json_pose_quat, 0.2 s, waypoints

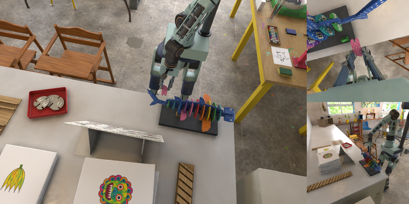R 363 -58 131, 1 -1 -100, -1 -100 1, 29. Base. Camera 1120 -94 1100, -55 -1 -83, -15 98 9
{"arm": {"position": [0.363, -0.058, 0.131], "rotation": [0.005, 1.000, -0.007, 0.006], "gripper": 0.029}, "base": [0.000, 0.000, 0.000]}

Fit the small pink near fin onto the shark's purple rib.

{"arm": {"position": [0.355, 0.002, 0.144], "rotation": [0.003, 1.000, -0.007, 0.003], "gripper": 0.018}}
